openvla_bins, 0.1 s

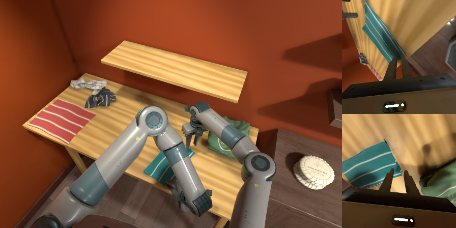R 109 160 1110, -8 68 73, 92 -23 31, 35. L -7 329 978, -42 5 90, 18 98 3, 16. Base. Camera 983, 2 -67 -74

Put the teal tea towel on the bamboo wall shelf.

128 128 128 128 126 127 70 130 128 123 128 128 128 32 128 128 128
